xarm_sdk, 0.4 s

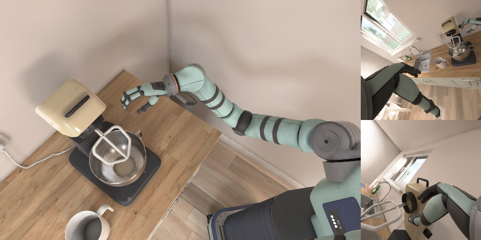R 559 -432 402, 73 30 -62, 64 0 77, 41, tips 12 12 104, 18 66 105, 3 66 106. L 280 -33 649, 0 0 -100, -100 0 0, 81, tips 13 10 103, 18 -89 104, 3 -89 105. Camera 494 -74 1007, -10 -44 -89, -99 15 3
right.set_servo_cartesian([558.8, -431.8, 402.2, 128.8, -10.8, 103.5])
right.set_gripper_position(430)
right.move_thumb(12.3, 12.5, 104.3)
right.move_index(17.7, 65.9, 105.2)
right.move_middle(2.9, 65.7, 105.5)
left.set_servo_cartesian([279.7, -33.4, 649.3, 179.9, 0.0, -89.9])
left.set_gripper_position(850)
left.move_thumb(12.7, 10.3, 103.3)
left.move_index(17.8, -89.0, 104.3)
left.move_middle(3.4, -89.5, 105.3)

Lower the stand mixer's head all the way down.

right.set_servo_cartesian([587.6, -425.9, 494.3, 114.5, -18.3, 99.7])
right.set_gripper_position(457)
right.move_thumb(12.5, 12.0, 104.3)
right.move_index(17.7, 66.8, 105.2)
right.move_middle(3.0, 67.9, 105.5)
left.set_servo_cartesian([279.3, -33.8, 649.4, 179.9, -0.1, -89.9])
